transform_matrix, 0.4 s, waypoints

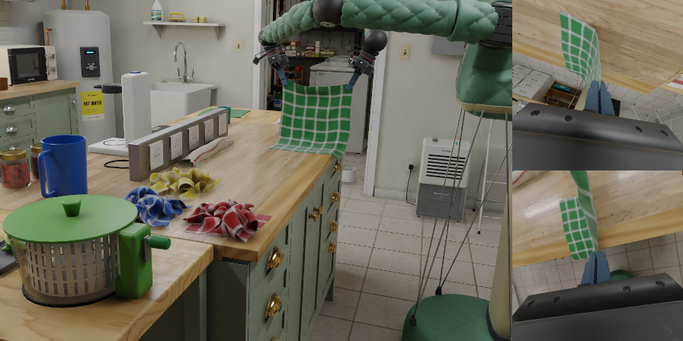R 586 -42 1153, 42 13 -90, -1 -99 -15, 2. L 859 -46 1153, -42 14 -90, -2 -99 -15, 2. Base. Camera 304 2047 1400, 29 -91 -28, -95 -31 2
right matrix: 0.907 -0.010 0.422 0.586 -0.071 -0.989 0.128 -0.042 0.416 -0.146 -0.898 1.153; gripper: 0.002
left matrix: 0.908 -0.015 -0.420 0.859 0.048 -0.989 0.140 -0.046 -0.417 -0.147 -0.897 1.153; gripper: 0.002
base: 0.000 0.000 0.000

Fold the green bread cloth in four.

right matrix: 0.906 -0.017 0.422 0.585 -0.090 -0.984 0.152 -0.090 0.413 -0.176 -0.894 1.119; gripper: 0.000
left matrix: 0.908 -0.013 -0.418 0.858 0.060 -0.985 0.163 -0.093 -0.414 -0.173 -0.894 1.119; gripper: 0.000
